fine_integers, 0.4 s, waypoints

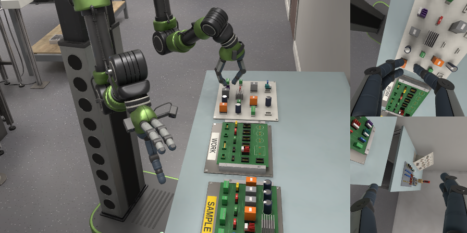R 460 -582 257, 67 -62 -41, 30 -28 91, 126, tips 0 -75 146, 12 74 147, -12 74 147. L 412 66 119, -8 -4 -100, 87 48 -9, 20, tips 0 19 146, 12 -17 147, -12 -17 146. Base. Camera 775 -1138 787, -37 75 -54, 91 40 -8
45972,-58223,25724,18638,8086,5263,12610,0,-7486,14559,1151,7368,14672,-1152,7368,14672,41233,6635,11866,-15639,-26610,1122,1951,0,1918,14565,1152,-1739,14667,-1152,-1748,14631,0,0,0

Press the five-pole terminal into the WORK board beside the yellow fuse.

45961,-58184,25743,18644,8081,5257,12610,0,-7483,14560,1152,7360,14675,-1152,7360,14675,36079,21998,9786,-18603,-24127,221,1991,0,1891,14558,1152,-1725,14600,-1152,-1761,14626,-1,-1,0
